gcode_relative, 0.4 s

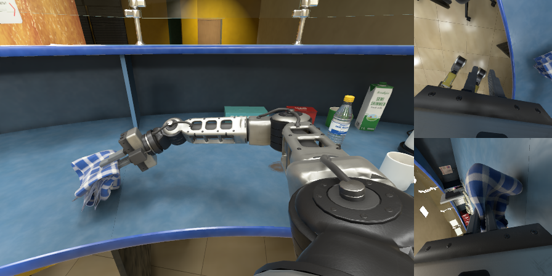R 557 -255 105, 59 71 -38, -24 -30 -92, 11. L 430 30 188, 0 0 -100, 35 -94 0, 24. Camera 93 -74 405, 52 -72 -46, -81 -58 0

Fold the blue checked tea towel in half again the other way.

T1 G91 G1 X-5.4 Y-3.9 Z-4.8 A6.5 B-5.6 C0.1 S7.5
